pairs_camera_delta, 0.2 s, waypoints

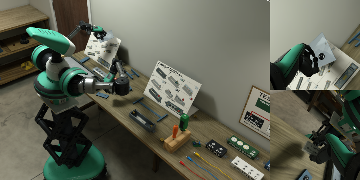R -185 0 1988, 7 75 66, -72 49 -48, 35, tips 15 21 124, 24 71 125, 6 71 125, -10 43 56, -22 42 51. L -290 -462 2287, 23 57 79, -89 45 -7, 10, tips 16 -29 108, 18 -63 108, 6 -45 63, -10 -43 56, -22 -42 51. Base. Camera 2232, 2 -78 -62

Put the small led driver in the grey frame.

R: position x=-15 y=-19 z=+8 rotation rx=-0.1 ry=+7.0 rz=+5.6 grip=-14 thumb thumb_x=+1 thumb_y=+16 thumb_z=-4 index index_x=-1 index_y=-9 index_z=-2 middle middle_x=+0 middle_y=-8 middle_z=-2 ring ring_x=+0 ring_y=+0 ring_z=+0 little little_x=+1 little_y=-1 little_z=+1 | L: position x=+0 y=+0 z=+0 rotation rx=+0.0 ry=+0.0 rz=+0.0 grip=-10 thumb thumb_x=+4 thumb_y=-25 thumb_z=-14 index index_x=+5 index_y=+23 index_z=-17 middle middle_x=+0 middle_y=+1 middle_z=+1 ring ring_x=+0 ring_y=+0 ring_z=+0 little little_x=+1 little_y=+1 little_z=+1 | base forward=+0 left=+0 turn_left=+0.0
